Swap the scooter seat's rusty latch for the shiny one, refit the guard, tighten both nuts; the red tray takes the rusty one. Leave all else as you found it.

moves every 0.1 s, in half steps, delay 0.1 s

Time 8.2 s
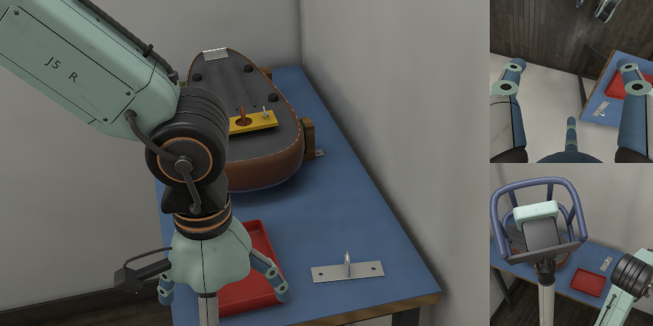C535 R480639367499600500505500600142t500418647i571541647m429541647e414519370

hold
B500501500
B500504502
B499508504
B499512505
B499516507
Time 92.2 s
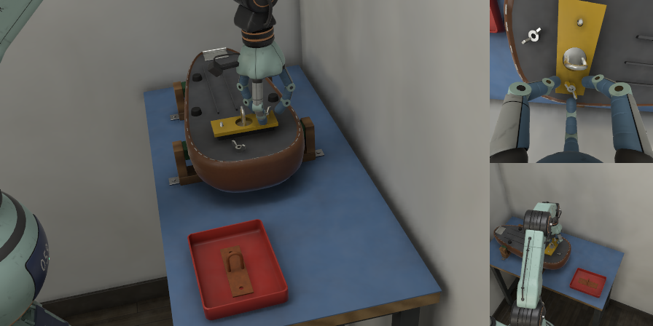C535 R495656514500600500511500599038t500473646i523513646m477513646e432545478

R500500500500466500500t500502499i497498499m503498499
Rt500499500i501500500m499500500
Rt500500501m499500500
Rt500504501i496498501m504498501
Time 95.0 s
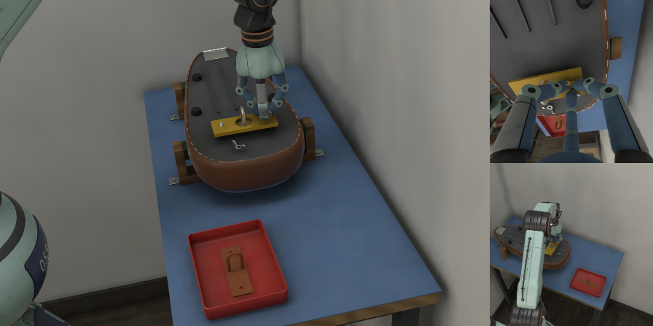C535 R495655513499600500580500440010t500486645i513505645m491506643e432545478

R507502506499560498500
R508502507499522498500
R510502507
hold
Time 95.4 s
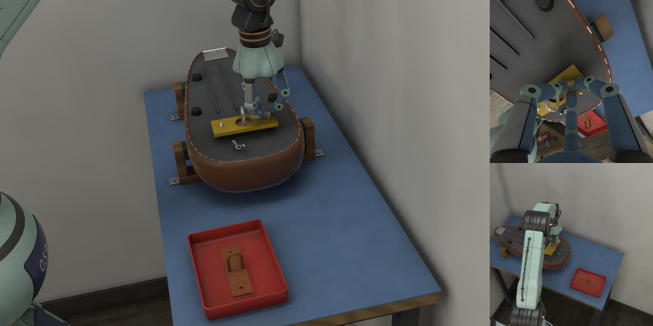C535 R494655513500600499553499415011t500486645i516505646m491506643e431544478

Rt500502499i493500498
R510502507502494499500t500501500i495501499m499500501
R510502507502486499500t500497501i498503500m496502502
R511500504500484500500t500495502i500504501m494504503
R509496505500486500500t500495501i501504501m494503502
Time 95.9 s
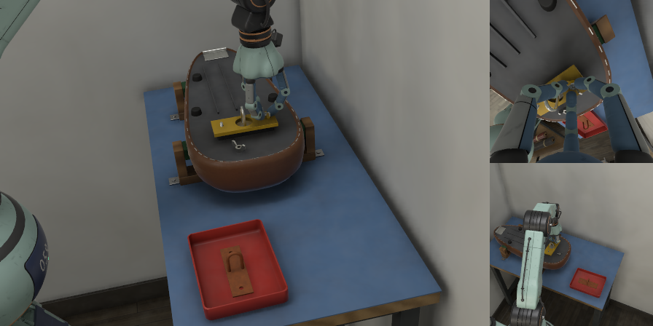C535 R494655513500600500559500419013t500486645i516506646m489507645e432544478

R508490507t500495501i501504501
R508482507t500497501i499501500m500500501
R507472506m501500500
R504464505502494499500t500499501i499499500
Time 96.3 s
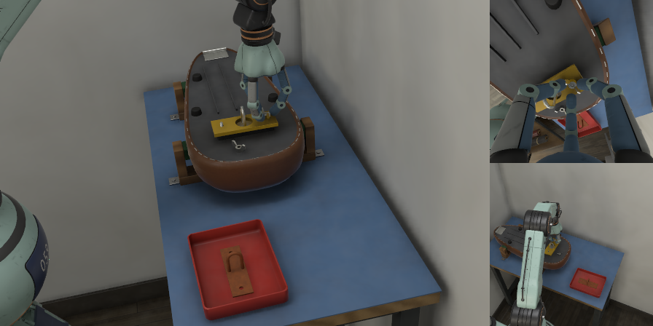C535 R494654513499600499563500422021t500482647i516510647m484509647e431544478

R497462488502472499500t500501500
R485466467500448500500t500502500
R477478451500426500500
R471492443500410500500
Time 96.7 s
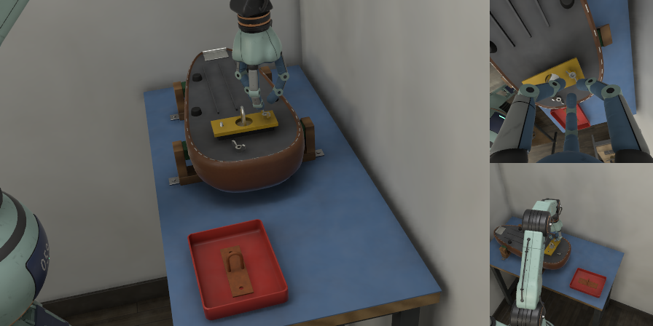C535 R493646511500600500577500436019t500481647i515509647m485509646e428539475

R471500443500404500500
R471502443498402501500
R475518450498416501500
R481534458500434500500
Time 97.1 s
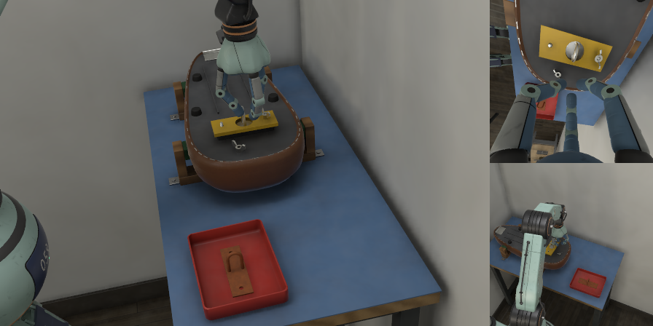C535 R486646497500600500600500508019t500483647i515509647m485509646e422532467

R489540476500460500500
R497536493
R500522500
hold
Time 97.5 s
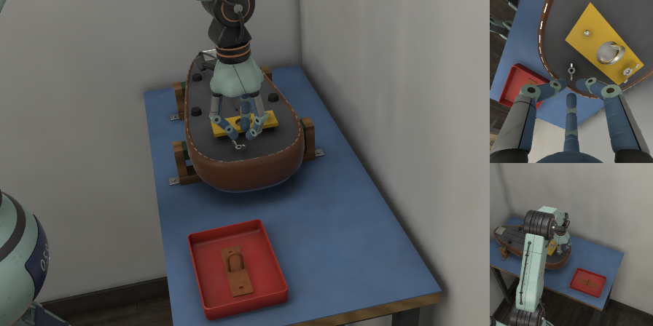C535 R484654492500600500595500532019t500483647i515509647m485509646e424534467

hold
hold
hold
R501516502
R499530503
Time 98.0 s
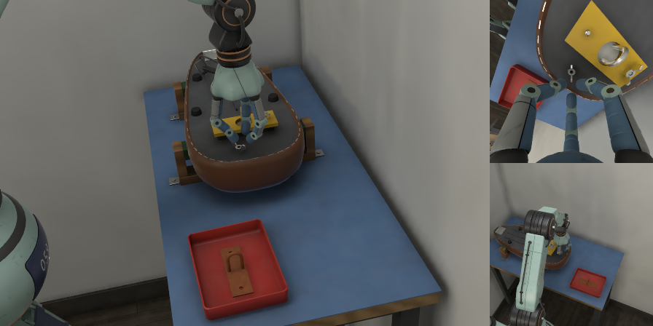C535 R484655493500600500595500532019t500483647i515509647m485509646e425534468

R501534502
R500528500
R500516500499500498500
hold
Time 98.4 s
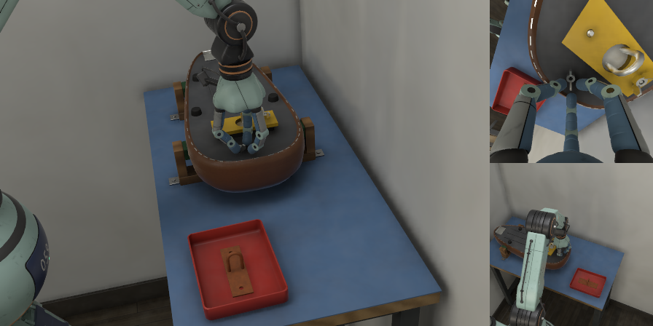C535 R484661493500600500595500532019t500483647i515509647m485509646e427537469

hold
Rt500506499i496497500m504498500
hold
Rt500506500i496497500m504497500
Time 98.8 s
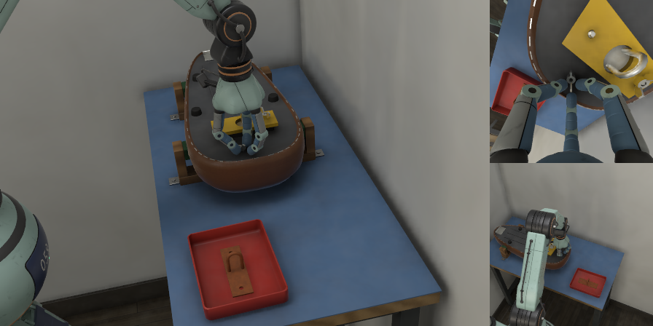C535 R484661493500600500595500532014t500486647i513508647m487508647e427537469

Rt500504500i495497500m504497500
Rt500504500i495498500m504497500
Rt500505500i495497500m504498500
Rt500500499i499499499m505497500
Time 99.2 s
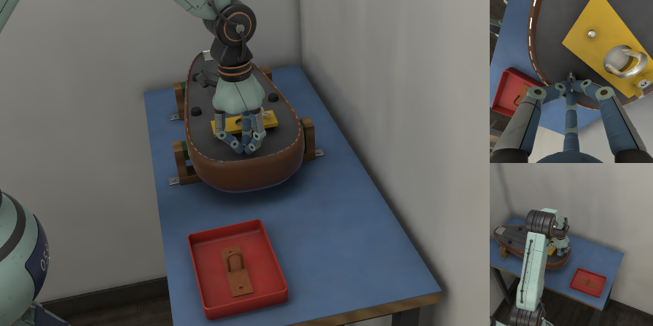C535 R484661493500600500595500532004t500491647i509505647m492505647e427537469

Rt500501499i497498498m501499499
Rt500505498i493496496m505497497
Rt500509496i489494494m508496494
Rt500510495i488492493m511494493
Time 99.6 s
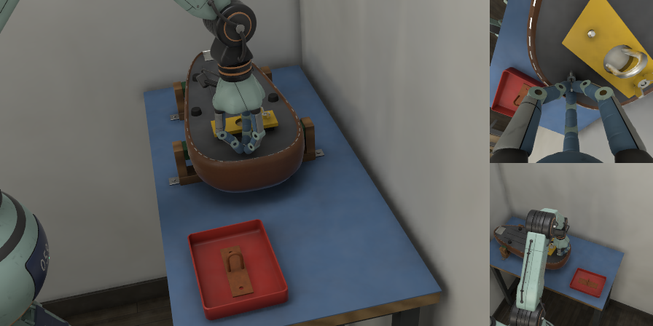C535 R484661493500600500595500532001t500492647i507505647m493504646e427537469

hold
Rm509495494
hold
hold
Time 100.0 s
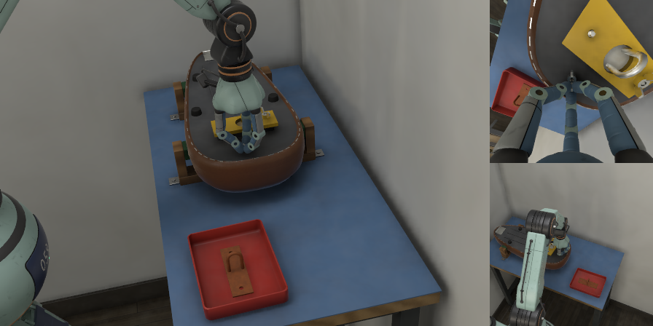C535 R484661493500600500595500532000t500492646i507505647m494503646e427537469

R500480500
R500458500
R500438500500498500500
R498430501500492500500
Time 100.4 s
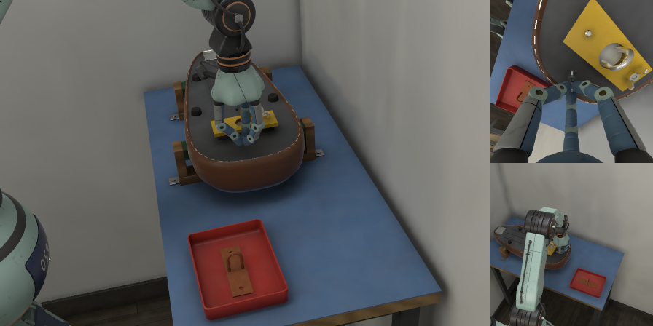C535 R484653493501600500595500532000t500492646i507505647m494503645e423533467

R493442510500460500500
R490464520498426501500
R488484527498406501500
R488496530500400500500
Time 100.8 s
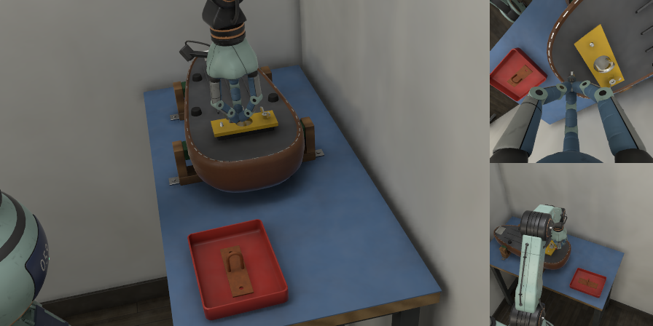C535 R482644496500600499570500571000t500492646i507505647m494503645e419530467

R487500528500398500500
R485500529498398501500
R485500529498398501500i489491493m508495495
R487502528501400502500
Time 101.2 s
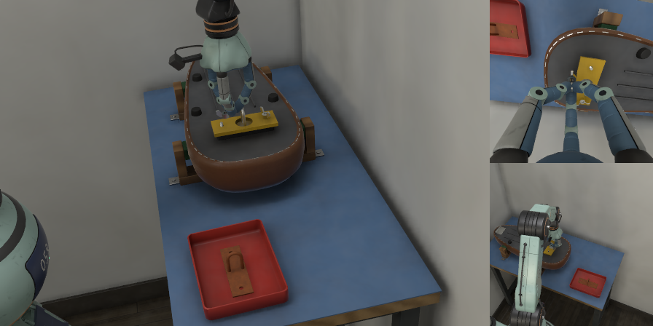C535 R480644502500600499510501599000t500492646i507505647m494503645e418530469

R487500528501396502500
R487500528500396500500
R485500529500398500500
R484502527500398500500
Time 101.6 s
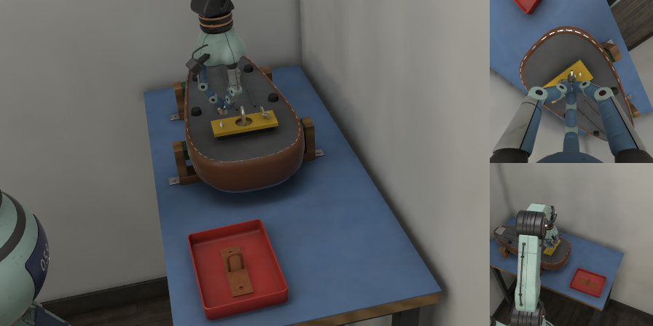C535 R476644509500600500431500573000t500492646i507505647m494503645e417530472

R487506528500396500500
R488512526500406500500
R491522518500436500500
R496530506500472500500
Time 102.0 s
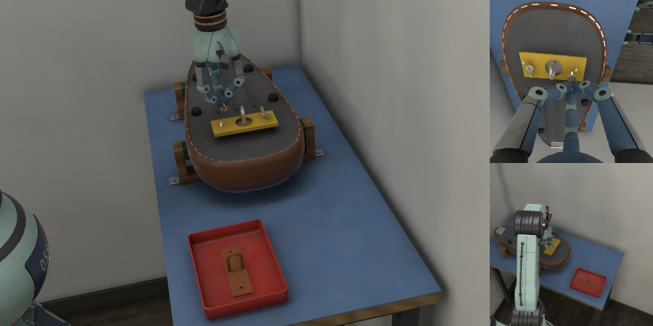C535 R474647514500600500401500516000t500492646i507505647m494503645e417531475

R500522500500492500500
Rt500509495i490490493m508496496
hold
hold
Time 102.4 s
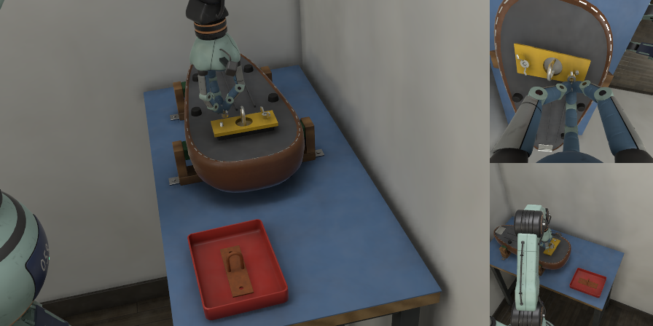C535 R474650514500600499401500512000t500492646i507504647m494503646e419532475

hold
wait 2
R492504497502500499500
R487508495
R487512495
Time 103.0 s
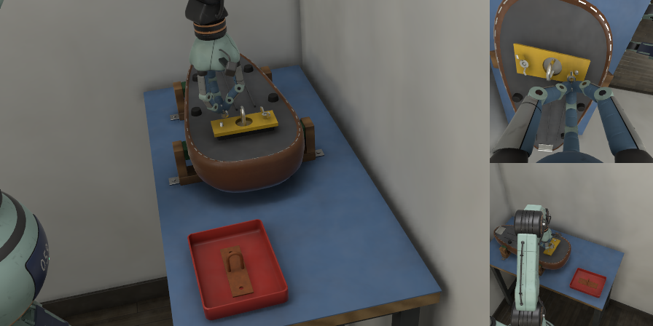C535 R473650514500600500401500512000t500492646i507504647m494503646e418532475

R492514497
R497514499
R500514500500506500500
R507508501500544500500
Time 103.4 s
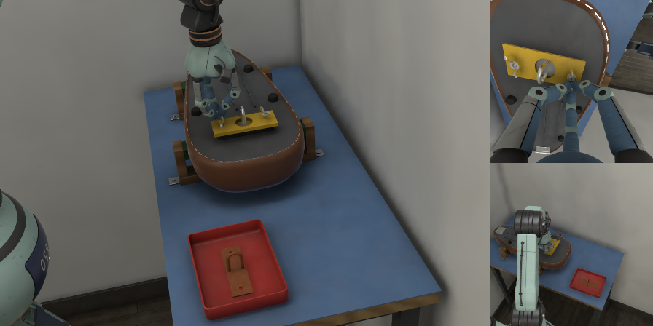C535 R471653513500600500401500513000t500492646i507504647m494503646e419532475

R512502501501586502500
R515502500501606502500
R515500500500604500500
R510496498500562500500
